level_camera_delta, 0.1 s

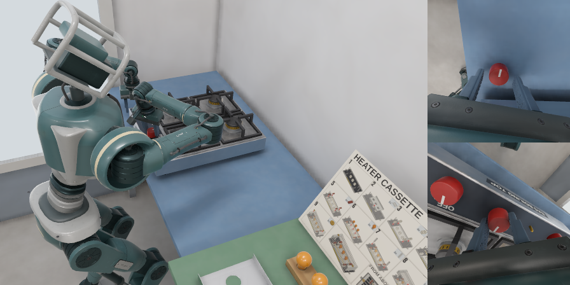R -196 944 1238, 7 98 19, -93 0 36, 36. L -315 1030 1514, 1 100 -1, 97 0 23, 54. Base. Camera 1066, 3 62 78, 100 -6 0

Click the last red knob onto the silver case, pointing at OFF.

R500511499500500500490 L500515500500500500500
